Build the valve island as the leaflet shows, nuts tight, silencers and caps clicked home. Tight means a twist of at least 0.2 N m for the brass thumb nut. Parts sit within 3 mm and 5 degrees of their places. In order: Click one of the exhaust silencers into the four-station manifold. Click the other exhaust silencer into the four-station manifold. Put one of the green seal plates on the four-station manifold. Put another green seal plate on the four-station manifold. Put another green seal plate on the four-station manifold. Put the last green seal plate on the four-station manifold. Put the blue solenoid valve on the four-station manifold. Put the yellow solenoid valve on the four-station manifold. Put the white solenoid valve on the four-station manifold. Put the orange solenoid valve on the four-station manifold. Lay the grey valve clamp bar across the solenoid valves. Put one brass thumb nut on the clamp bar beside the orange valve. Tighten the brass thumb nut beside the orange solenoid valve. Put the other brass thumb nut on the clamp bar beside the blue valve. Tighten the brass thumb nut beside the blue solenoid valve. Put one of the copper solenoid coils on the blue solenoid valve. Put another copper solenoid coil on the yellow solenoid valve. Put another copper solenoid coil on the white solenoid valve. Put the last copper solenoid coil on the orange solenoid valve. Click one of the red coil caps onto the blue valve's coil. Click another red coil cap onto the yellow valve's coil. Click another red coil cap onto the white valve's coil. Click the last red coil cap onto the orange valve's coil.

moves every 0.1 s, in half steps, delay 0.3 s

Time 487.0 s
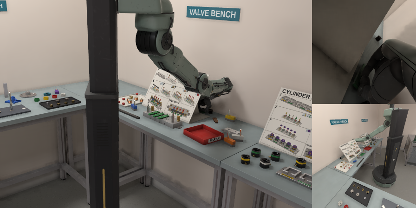C517 R574663723497598521431482570000t522548627i525563630m508554576r487552568e550593627

hold
R504508491498502500500
R509508484498504498500
R517508476497504497500
R522508471497502497500i501494498
R526508468497502497500
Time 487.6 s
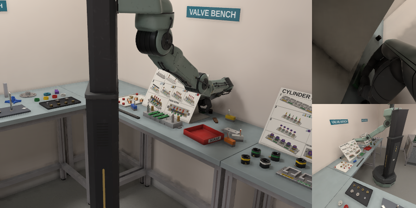C517 R575663722497598521431483571000t522548627i525563630m508554576r487552568e549595625

R529508465497502497500
R529508465497500495500
R529508465499500494500
R532510467499502494500
R532510467501504496500
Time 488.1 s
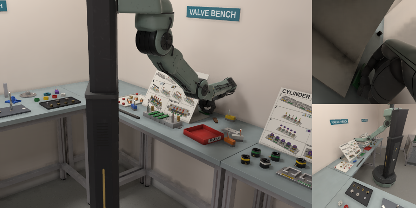C517 R582663714501598519432487572000t522548628i525562630m508554576r487552568e550600620

R532508467501506496500
R531508465500508498500
R528508467498512498500
R526508470498514500500
R521508475500512500500
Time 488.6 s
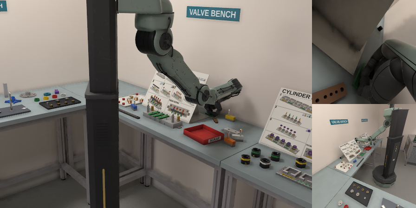C517 R590663706506598520434489575000t522548628i525562629m508554576r487552568e551605613

R516508480500510500500
R508508488500508500500
R503508495
hold
hold
